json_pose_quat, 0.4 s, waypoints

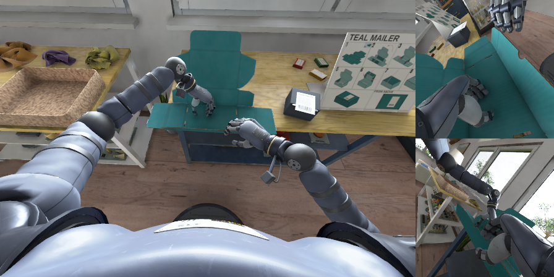R 407 -66 831, 37 47 -80, 53 61 59, 29, tips 15 22 124, 21 67 125, 4 65 125, -12 65 121, -28 68 109. L 564 54 770, -9 10 -99, -13 99 11, 37, tips 15 -21 124, 22 -74 126, 4 -72 125, -13 -73 121, -27 -76 109. Base. Head 3 59. Camera 115 4 1289, 52 3 -85, 5 -100 0
{"right": {"position": [0.407, -0.066, 0.831], "rotation": [0.097, 0.330, 0.891, 0.297], "gripper": 0.029, "thumb": [0.015, 0.022, 0.124], "index": [0.021, 0.067, 0.125], "middle": [0.004, 0.065, 0.125], "ring": [-0.012, 0.065, 0.121], "little": [-0.028, 0.068, 0.109]}, "left": {"position": [0.564, 0.054, 0.770], "rotation": [0.044, 0.066, -0.996, -0.051], "gripper": 0.037, "thumb": [0.015, -0.021, 0.124], "index": [0.022, -0.074, 0.126], "middle": [0.004, -0.072, 0.125], "ring": [-0.013, -0.073, 0.121], "little": [-0.027, -0.076, 0.109]}, "base": [0.000, 0.000, 0.000], "head": [0.054, 1.023]}

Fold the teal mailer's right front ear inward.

{"right": {"position": [0.388, -0.103, 0.812], "rotation": [0.051, 0.310, 0.907, 0.281], "gripper": 0.022, "thumb": [0.015, 0.023, 0.124], "index": [0.021, 0.060, 0.125], "middle": [0.004, 0.057, 0.125], "ring": [-0.012, 0.057, 0.121], "little": [-0.028, 0.059, 0.109]}, "left": {"position": [0.562, 0.056, 0.754], "rotation": [0.055, 0.065, -0.994, -0.066], "gripper": 0.046, "index": [0.021, -0.074, 0.125], "middle": [0.004, -0.088, 0.130], "ring": [-0.013, -0.073, 0.122], "little": [-0.027, -0.075, 0.109]}}
